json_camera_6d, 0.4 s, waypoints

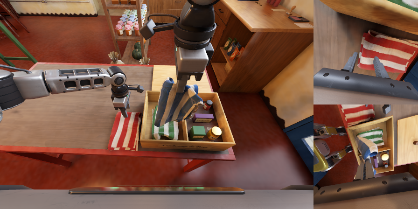R 64 -49 317, 0 58 81, 4 -81 58, 3. L -154 32 591, 0 66 75, -4 75 -66, 47. Base. Head 0 54. Camera 1341, 0 -58 -81
{"right": {"position": [0.064, -0.049, 0.317], "rotation": [-0.999, -0.030, 0.024, 0.038, -0.813, 0.581], "gripper": 0.003}, "left": {"position": [-0.154, 0.032, 0.591], "rotation": [0.999, 0.031, -0.022, -0.038, 0.749, -0.661], "gripper": 0.047}, "base": [0.000, 0.000, 0.000], "head": [0.000, 0.948]}

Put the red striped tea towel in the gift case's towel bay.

{"right": {"position": [0.037, -0.018, 0.332], "rotation": [-0.999, -0.030, 0.020, 0.036, -0.814, 0.580], "gripper": 0.002}, "left": {"position": [-0.153, 0.046, 0.610], "rotation": [0.999, 0.032, -0.023, -0.039, 0.752, -0.657], "gripper": 0.047}, "base": [0.000, 0.000, 0.000], "head": [0.001, 0.946]}
